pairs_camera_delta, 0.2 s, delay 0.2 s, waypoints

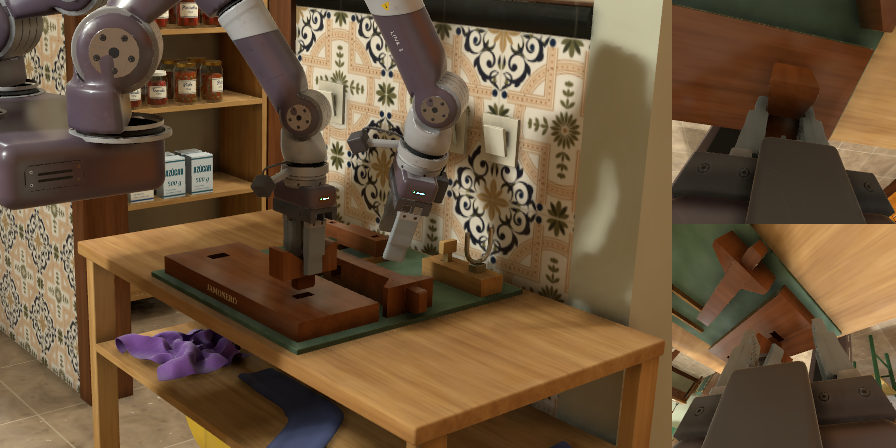R 80 20 1488, -26 81 52, 5 55 -83, 61. L -48 57 1565, -2 96 26, 62 22 -75, 36. Base. Camera 1445, 3 -96 -27

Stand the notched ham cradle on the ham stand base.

R: position x=-1 y=+0 z=+0 | L: position x=-1 y=+17 z=+4 grip=-14 | base forward=+0 left=+0 turn_left=+0.0
